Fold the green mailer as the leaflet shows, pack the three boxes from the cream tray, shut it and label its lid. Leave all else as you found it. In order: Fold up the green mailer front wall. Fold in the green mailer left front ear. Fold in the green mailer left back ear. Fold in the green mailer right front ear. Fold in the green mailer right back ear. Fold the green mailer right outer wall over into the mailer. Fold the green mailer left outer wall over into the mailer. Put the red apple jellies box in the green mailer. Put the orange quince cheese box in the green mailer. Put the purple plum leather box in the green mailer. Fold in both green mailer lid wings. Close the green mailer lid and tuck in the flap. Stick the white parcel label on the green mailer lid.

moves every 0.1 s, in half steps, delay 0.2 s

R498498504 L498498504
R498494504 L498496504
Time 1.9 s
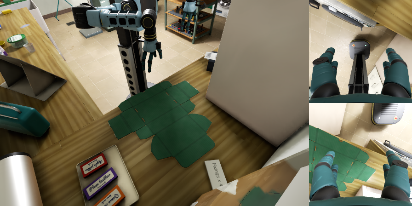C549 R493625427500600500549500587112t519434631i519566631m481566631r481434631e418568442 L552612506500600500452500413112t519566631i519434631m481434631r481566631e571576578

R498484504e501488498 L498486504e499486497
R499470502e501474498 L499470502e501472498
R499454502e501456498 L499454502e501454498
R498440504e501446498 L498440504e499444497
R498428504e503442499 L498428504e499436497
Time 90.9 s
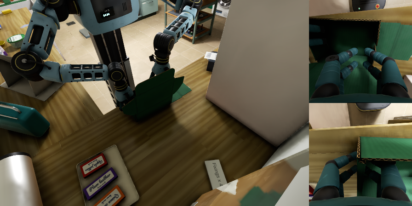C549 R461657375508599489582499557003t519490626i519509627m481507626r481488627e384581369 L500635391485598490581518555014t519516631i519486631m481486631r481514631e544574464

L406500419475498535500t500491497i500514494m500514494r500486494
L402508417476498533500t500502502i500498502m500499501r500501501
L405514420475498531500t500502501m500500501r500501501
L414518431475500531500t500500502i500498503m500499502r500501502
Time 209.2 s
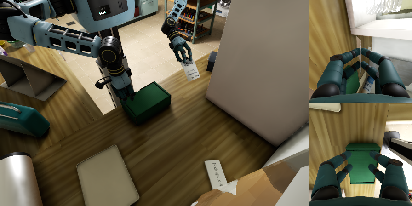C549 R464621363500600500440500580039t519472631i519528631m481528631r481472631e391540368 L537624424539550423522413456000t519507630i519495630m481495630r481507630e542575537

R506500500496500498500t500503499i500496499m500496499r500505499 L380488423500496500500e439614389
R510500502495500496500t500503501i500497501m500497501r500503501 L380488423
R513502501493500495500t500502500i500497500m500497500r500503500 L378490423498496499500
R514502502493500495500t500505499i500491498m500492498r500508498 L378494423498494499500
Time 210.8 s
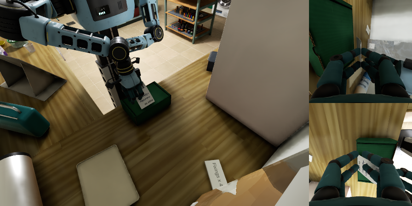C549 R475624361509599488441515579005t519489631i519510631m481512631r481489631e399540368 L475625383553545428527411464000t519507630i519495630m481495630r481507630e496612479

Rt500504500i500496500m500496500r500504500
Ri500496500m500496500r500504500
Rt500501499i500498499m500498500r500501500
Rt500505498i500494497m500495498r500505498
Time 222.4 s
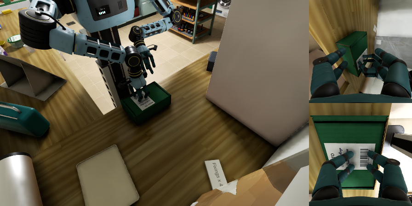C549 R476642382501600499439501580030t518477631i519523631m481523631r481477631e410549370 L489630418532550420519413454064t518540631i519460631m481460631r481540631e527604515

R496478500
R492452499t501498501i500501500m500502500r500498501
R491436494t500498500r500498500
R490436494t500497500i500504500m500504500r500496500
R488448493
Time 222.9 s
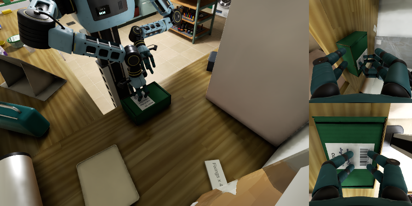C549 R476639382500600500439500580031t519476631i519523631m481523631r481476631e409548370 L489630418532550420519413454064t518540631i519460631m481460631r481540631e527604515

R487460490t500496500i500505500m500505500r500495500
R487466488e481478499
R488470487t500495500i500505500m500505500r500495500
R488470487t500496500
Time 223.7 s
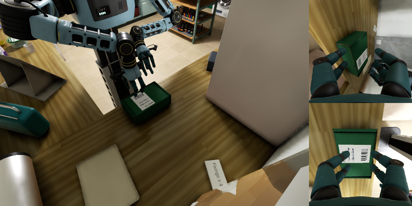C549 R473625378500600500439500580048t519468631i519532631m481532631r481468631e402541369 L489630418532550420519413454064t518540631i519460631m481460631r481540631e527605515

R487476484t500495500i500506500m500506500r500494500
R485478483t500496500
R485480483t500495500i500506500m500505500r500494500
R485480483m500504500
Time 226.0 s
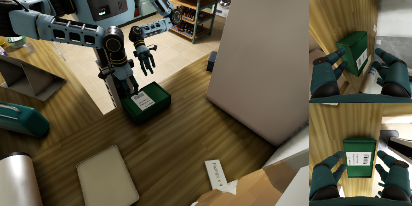C549 R466617370500600500439500580074t519455631i519545631m481545631r481455631e394538369 L489630418532550420519413454064t518540631i519460631m481460631r481540631e527605515

hold
hold
hold
hold
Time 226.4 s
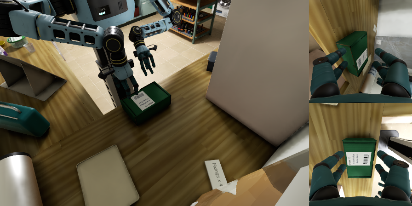C549 R466617370500600500439500580074t519455631i519545631m481545631r481455631e393538369 L489630418533550420519413454064t518540631i519460631m481460631r481540631e527605515

hold
hold
hold
hold
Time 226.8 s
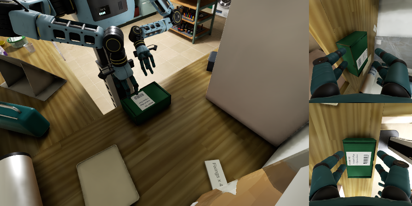C549 R466617370500600500439500580074t519455631i519545631m481545631r481455631e393538369 L489630418533550420519413454064t518540631i519460631m481460631r481540631e527605515

done
